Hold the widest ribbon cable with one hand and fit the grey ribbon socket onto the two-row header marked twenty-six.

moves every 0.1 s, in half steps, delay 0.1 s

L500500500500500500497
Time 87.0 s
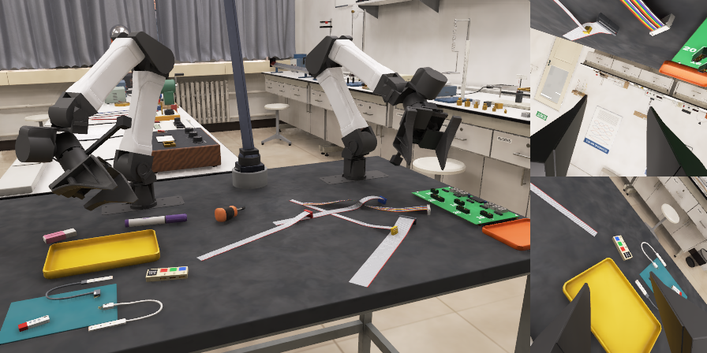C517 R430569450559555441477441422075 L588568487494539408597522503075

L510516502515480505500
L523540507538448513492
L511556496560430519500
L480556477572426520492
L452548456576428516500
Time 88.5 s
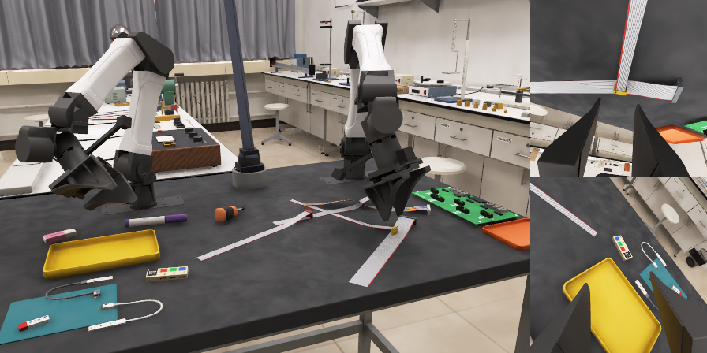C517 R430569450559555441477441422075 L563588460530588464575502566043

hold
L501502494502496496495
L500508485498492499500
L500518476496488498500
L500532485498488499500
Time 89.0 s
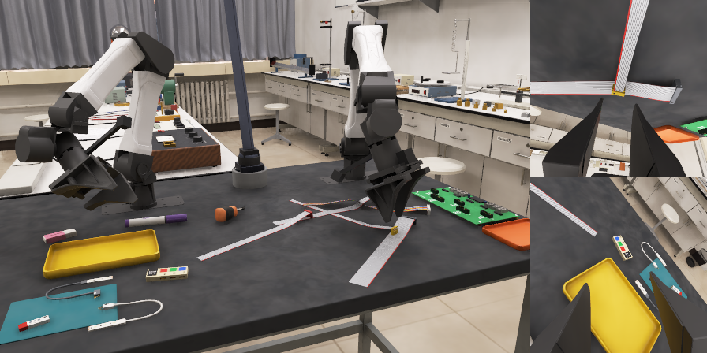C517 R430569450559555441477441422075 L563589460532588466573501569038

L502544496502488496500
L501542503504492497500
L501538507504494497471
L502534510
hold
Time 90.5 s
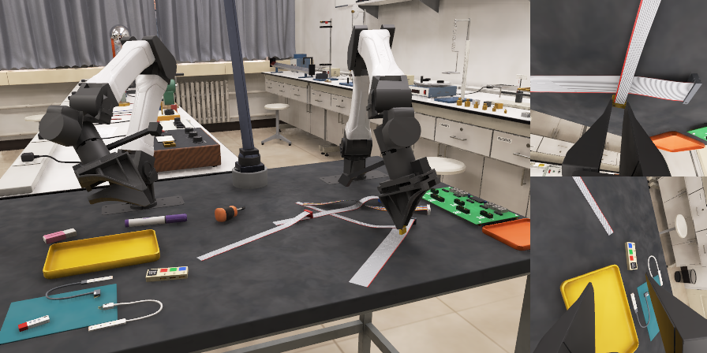C517 R441571452552567447520430432065 L567591454529592472570500572016

R612494497447392605500 L519524482
R625490501441378603496 L513522486506502505525
R633490504439372597500 L507516490505502504500
R637492509435366591495
R643492511429364582500
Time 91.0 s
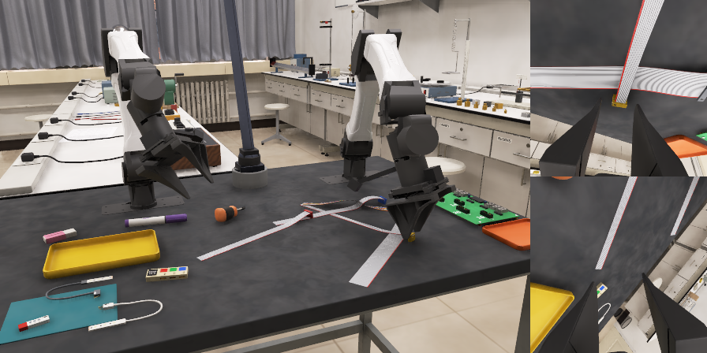C517 R470568455548578460584446496052 L570593451526593474569501572041

R650488510423364570496 L500504500
R656484515415364560500 L499486511505508503500
R662480522408366550495 L498466519507516503500
R666478533399368541500 L496446509503536504500
R668478543393370532496 L494428495496556505504
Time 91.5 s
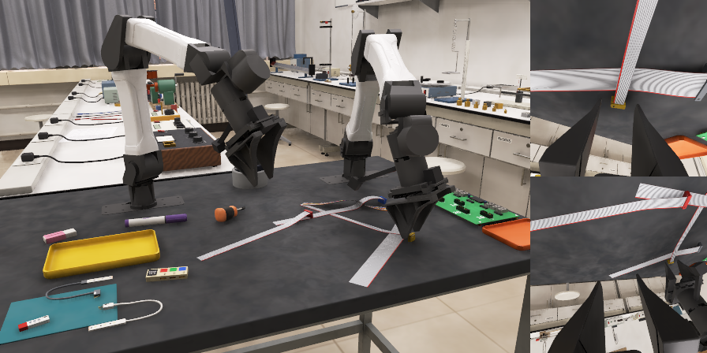C517 R501566462551579466563492577043 L570593452525594476571499570041

R662486556388374527500 L498426499490580507500
R652494567386378522497 L507434514488600507503
R643496571388388518500 L513448533487614505500
R632496572390400513497 L518470552487622500504
R612506572396412511500 L517488563487626499500
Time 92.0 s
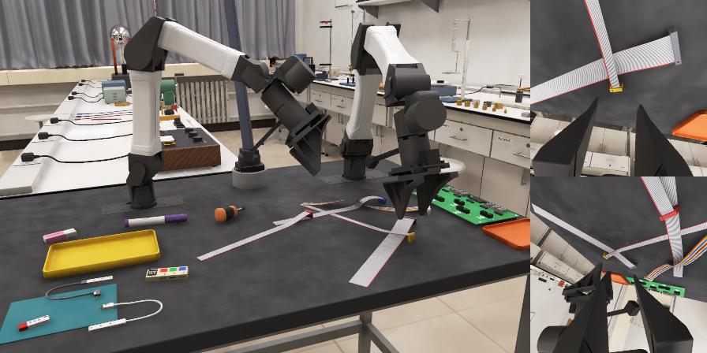C517 R528566478566568468493548587033 L571584456509594466594503533052

R598516570402424512500 L513494566486626496503
R584520561412436510500 L514496570488618497500
R577518553421446508496 L515500573491606496500
R570506544435456503500 L512514565499588497500
R562498538445466501500 L511526552505572498503
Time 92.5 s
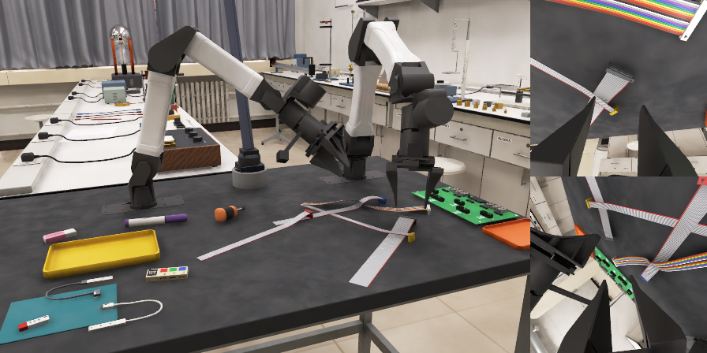C517 R544570493576557470458579544029 L574586470489593466596502472055

R550498530458476500500 L509522528507554499500
R537502524470482499500 L507510510503538499500
R528498515 L504506502
R523492507486494496500
R519488502
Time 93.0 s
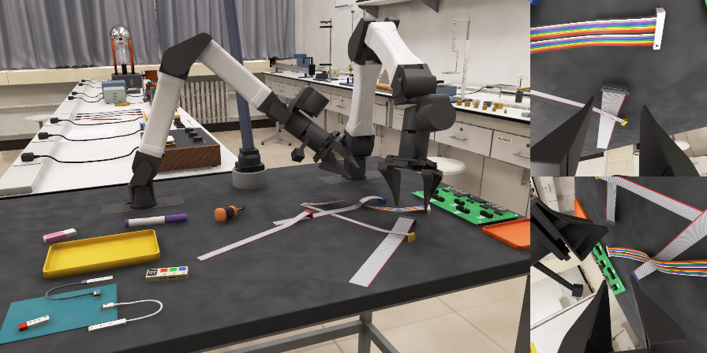C517 R550572498579554470451584522029 L576587474482594471586500448058

hold
L502504496
L493508490502498505500
L487516485501494507497
L485528491505492509500
L483540499507492510500
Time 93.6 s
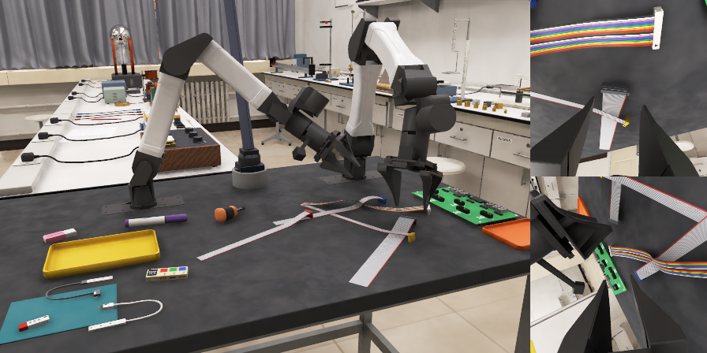C517 R550572498579553470451585520029 L576588474482594472585501447055

L486544502507494508500
L486542507
L489538510506498505500
L489530510
hold
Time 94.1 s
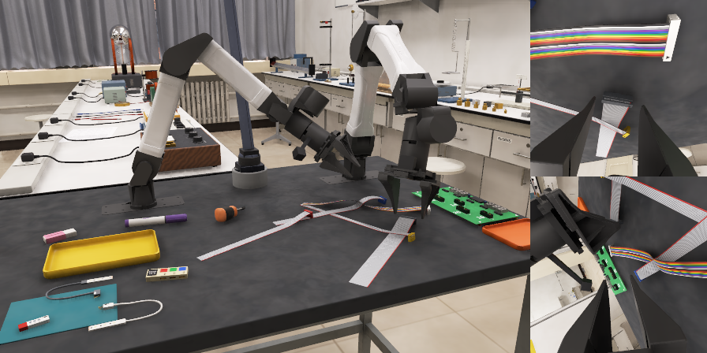C517 R550572498579553470451585520029 L574593474480594474586504450055

L490518502503500504500
hold
hold
L490514502503500504474
L490514502
hold
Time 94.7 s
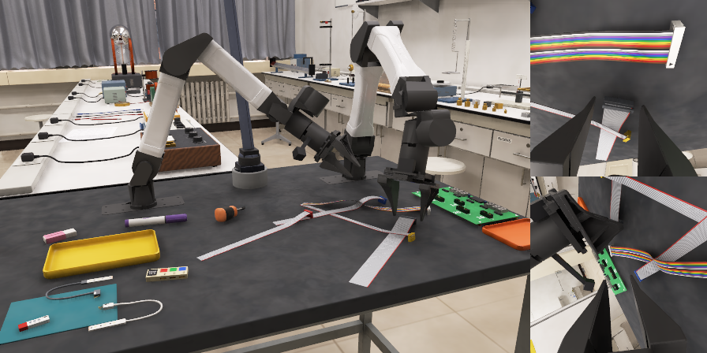C517 R550572498579553470451585520029 L574594475480595474586505450047

hold
R514500504 L494500508503504504500
R515508505501502498500 L499476522505512503500
R519516507502504501500 L511456534504524502490
R527524508 L525438545502536501500
R537526511502504501500 L541430554497546501500
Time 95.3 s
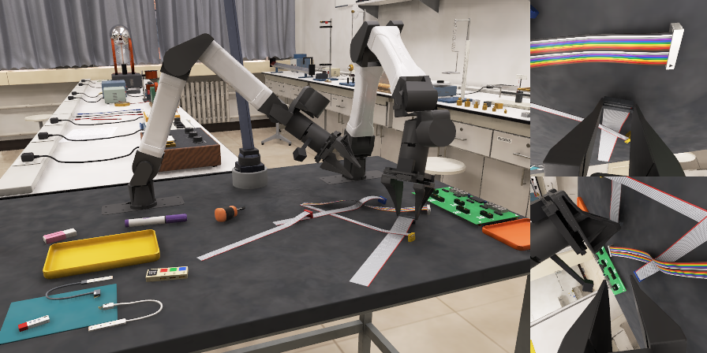C517 R551572498579553470451585520029 L575594476479595477585506448037

R544528514501504503500 L555438567495554502500
R557530515502506501500 L562452580496562503500
R565532517 L563468587498566504500
R573536519502506501500 L561478588498568504500
R576544518502506501500 L560484585497566505500
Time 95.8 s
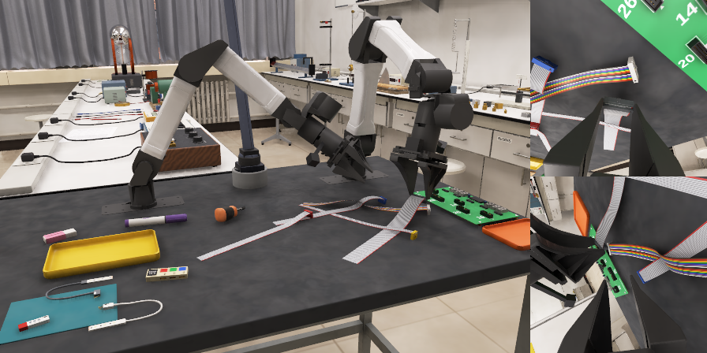C517 R560576500579552469452585522029 L585585487475595481570504429037

R577550518502506501500 L559490576496562505500
R577554520502506501500 L562496566496556503500
R572554520502506501500 L553508558498548504500
R564554519502506501500 L537518553501540507500
R551548517 L520526547503532508500
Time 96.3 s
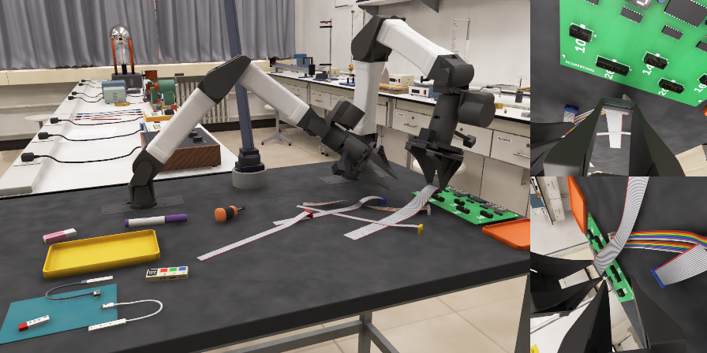C517 R575581503581550469456586524029 L599584499470595488548504412037

R538542513501504503500 L507530541507522510500
R523534508501504503500 L499528535507516508500
hold
hold
R500518504
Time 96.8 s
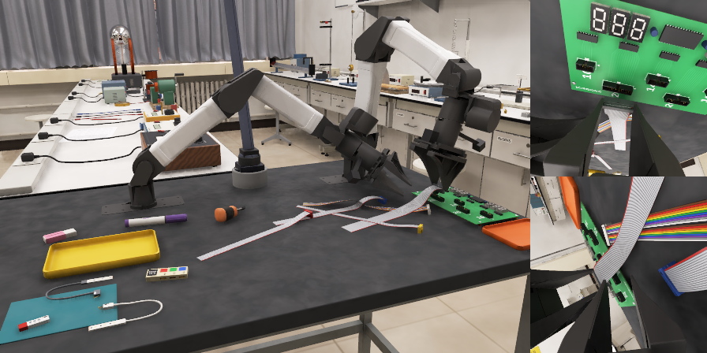C517 R583585505581549469457587525029 L602586505467594492537505407037

R500518504
hold
R504524502500500504500 L494512513506502505500
R511534496500498509500 L490510511502502510500
R519542491 L489510510501502512500
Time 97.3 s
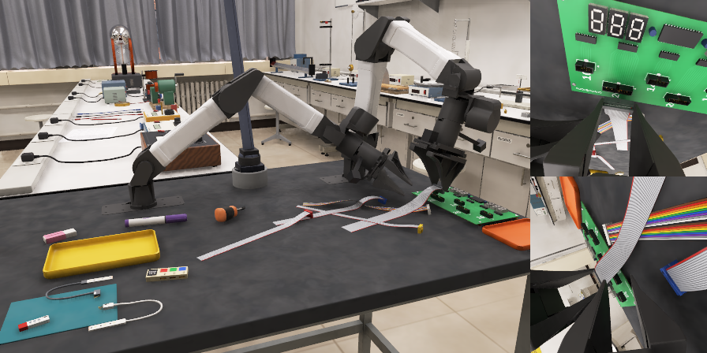C517 R584585505581549468458587526029 L602587504466594492535504407037

R528548487 L490510511500502513500
R534548485 L490510511
R533544480501498507500 L492510512501500512500
R531536477
R525528479500500504500
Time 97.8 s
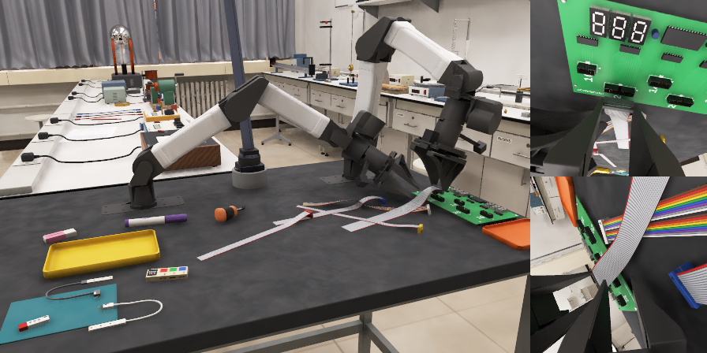C517 R589588504581549469458587526029 L602587505464593491535505406037

R518522484
hold
R504526495499498506471
hold
hold
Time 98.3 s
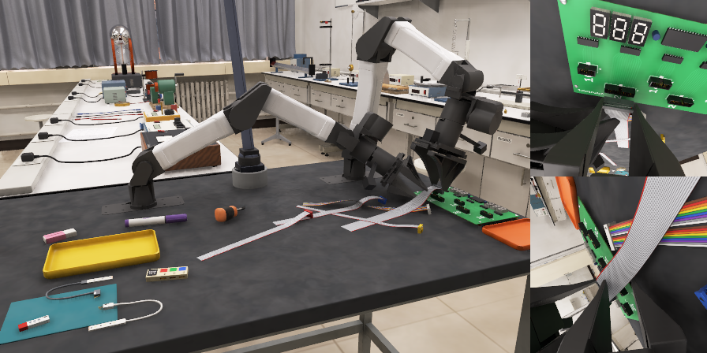C517 R592588502582548468459587527021 L602587505463593491535504406037

hold
L495510506502500505500
R503528495 L497516501500500504500
R503530495 L500524500499500502500
R504530495 L500528500
L497528501
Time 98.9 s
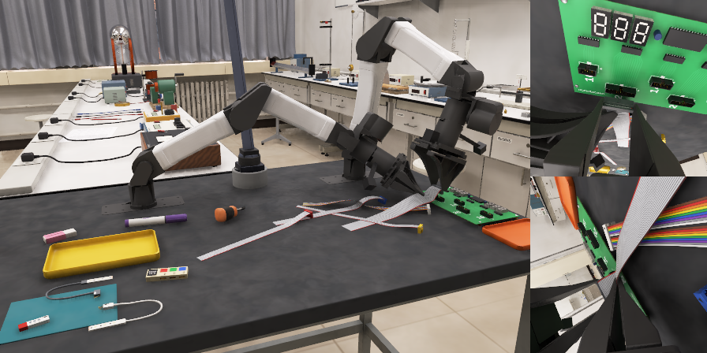C517 R592588502581549469459587527001 L602587505463592491535505406037

R506526496
hold
L497514501500500504500
R504520497
hold
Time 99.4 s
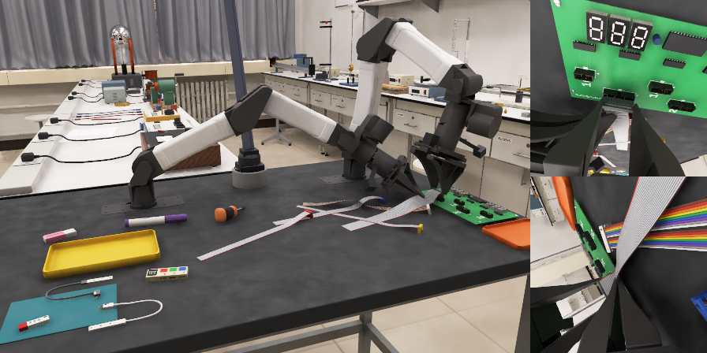C517 R593589501581549468458587527001 L602589505463593490535504406037

hold
L494512504502494505500
L494510504504490506500
L494512504
L494514504504494506500
L494516504
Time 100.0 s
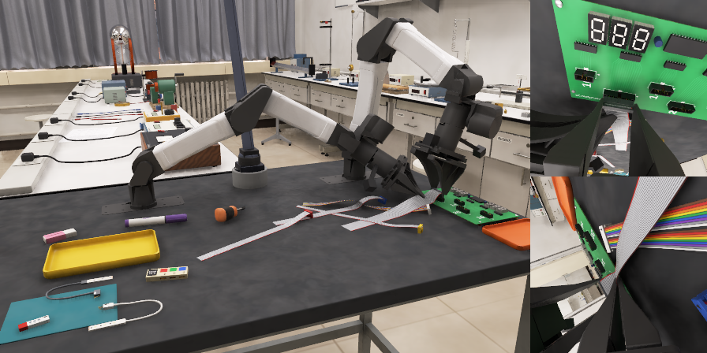C517 R593589501581549468458587527001 L602589505463592490536504407037

L492518503503498508500
L492520503505498509500
L491524505
hold
L491522505
hold
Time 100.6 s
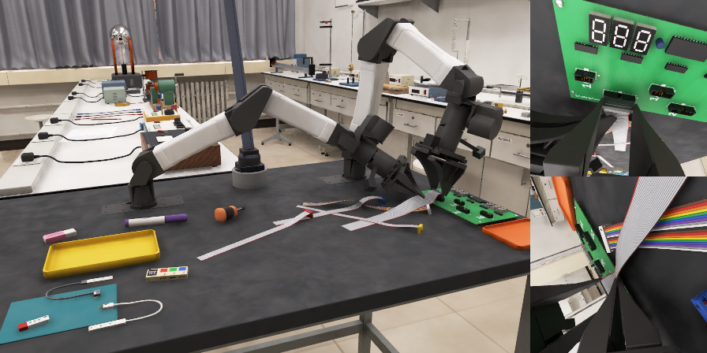C517 R593589501581550468458586527001 L602590505463592490537505407037

hold
L497530505505502503500
L504536506505504498500
L505546509508506497500
L505554513511506496500
L505560518
L506566520513504495500
L505566522515504496500
L505568522
L506568525
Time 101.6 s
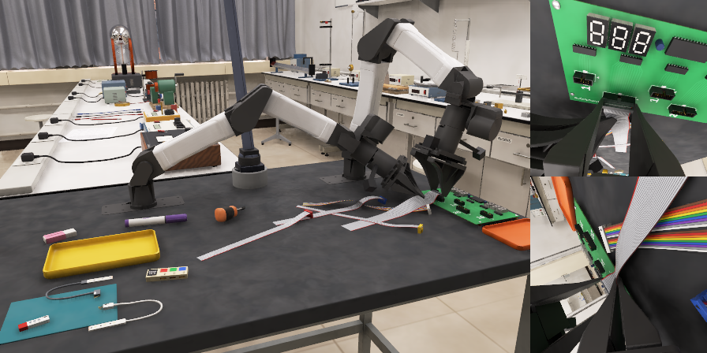C517 R593589501581550468458586527001 L603591505464593490536504407037

L506570525517504497500
L505570527
L505570527
L506572529520504496500
L506574529
L506576529
L508578530520506496500
hold
hold
L506556520513504495500
L505536513508502497500
L499516506504502500500
L496500503500500500500
L495486497497500501500
L494478495495500502500
L494476493
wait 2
R496532498501498507511 L491480500497500501517
R487538500505500513500 L489480506501498503500
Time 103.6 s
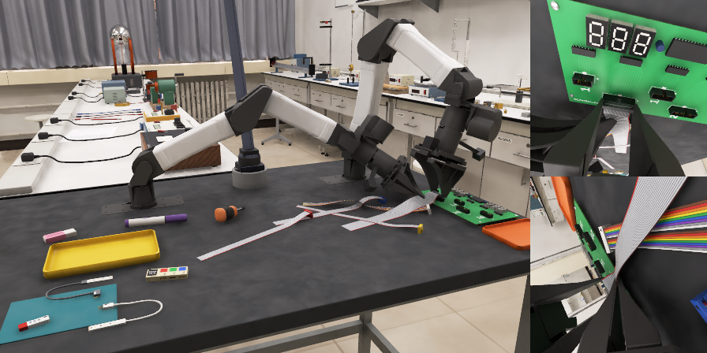C517 R593589501581550468458586527004 L602591505463592490536504407038

R473522510508500517500 L491472514508488502500
R458500518510500520500 L498462514512474499500
R447474524513500519500 L511446494512448488500
R433450520518502519503 L521432468511422476500
R407438510521504521500 L509430442513392468500
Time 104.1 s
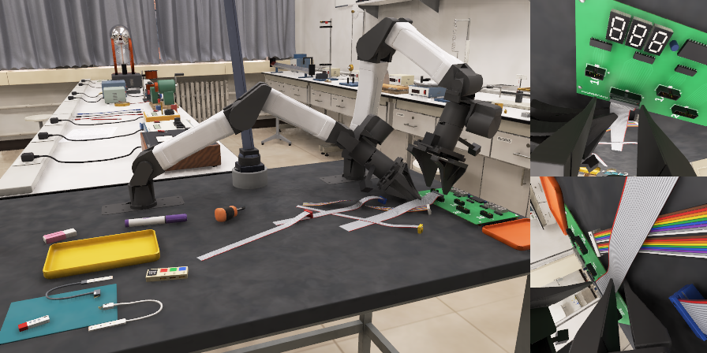C517 R589590502577556470452583530015 L601588507464593491546509412054

R386434498524506520500 L490442422514368465495
R362436489526508521500 L467468405513346467500
R345442478527512523505 L453488392511328467500
R334448473528514524500 L449500377499316469500
R326454465528516526500 L451508364487308472496
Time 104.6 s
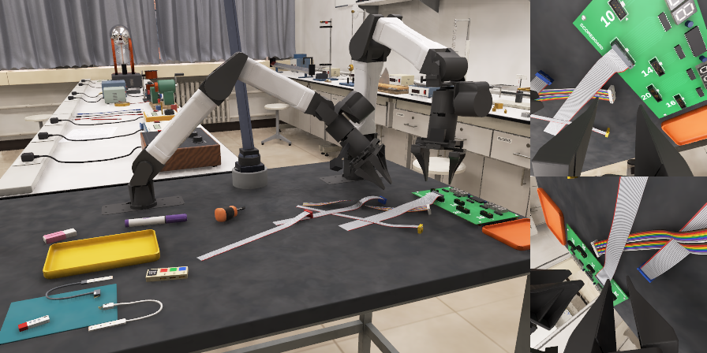C517 R568580501569568474443572540020 L596580493491598484591502459049

R324460460528516526500 L452510356471310473500
R325462463526516525504 L451506354456318475500
R339464467523516522500 L454506362448336478500
R353466469520514518500 L457512374447358482497
R373470474517512515500 L463530405454384485500
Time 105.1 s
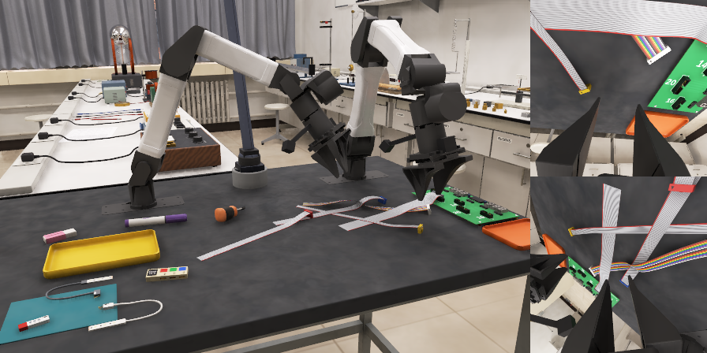C517 R542572494559578477440561552024 L585582473520596478590491543045

R394474477516512512500 L466548436466410488500
R416480481 L474552461477434492500
R436486486510508507503 L481550480
R455494492 L489542495494472495500
R468500498
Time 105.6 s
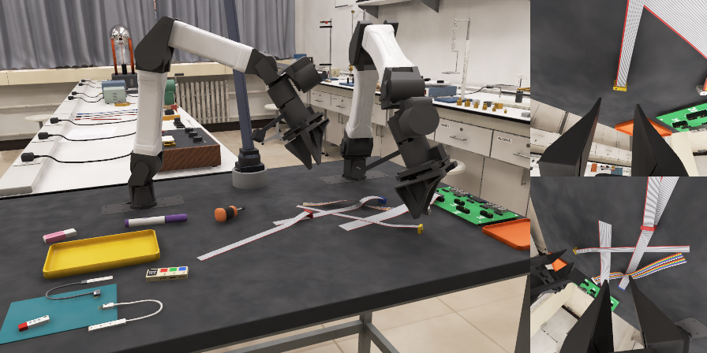C517 R525566489554582479441554560027 L577588461537589475557499582042

hold
hold
hold
hold
hold
L499510497495502502495
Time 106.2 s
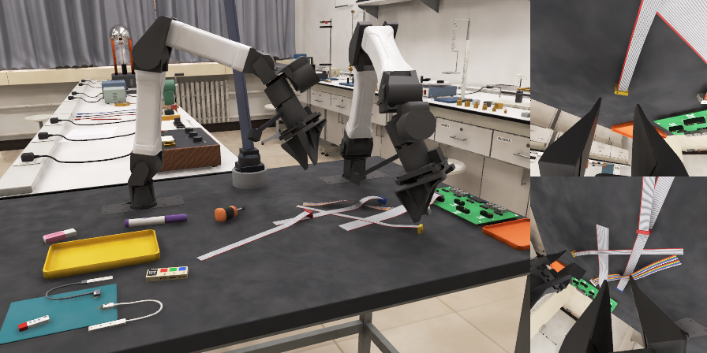C517 R523566489552583479441553561027 L577589461539588475553500585042

L498510495489506506494
L497526501493506506500
L497536507497506507500
L498528504497504505500
L502522501498502504500
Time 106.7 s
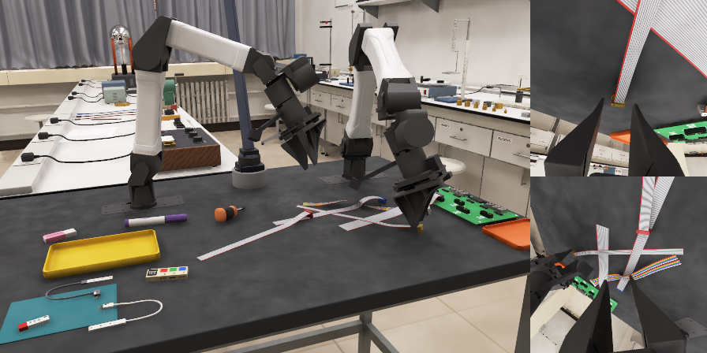C517 R523566489552583480441553561027 L577593462538589475554501584036

L502516501
hold
hold
L501510503501502503473
hold
